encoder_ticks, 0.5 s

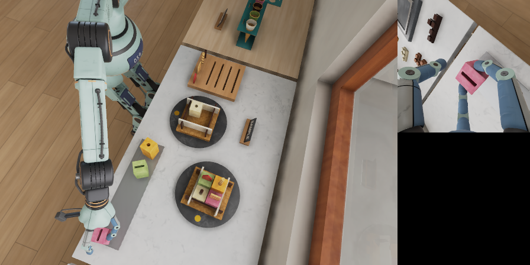R joints 62 64 48 -14 30 -146, 318 -760 919, 7 -60 -79, -9 79 -61, 54, tips 0 -42 147, 27 14 149, -28 14 149. Torso joints 281. Base. Camera 556 -676 1734, -8 40 -91, 94 34 7
2755,2780,2589,1884,2395,384,54,0,-42,147,27,14,149,-28,14,149,281,0,0,2048

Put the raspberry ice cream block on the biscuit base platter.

2748,2736,2642,1872,2388,401,39,0,-42,147,19,12,147,-19,13,147,281,0,0,2048
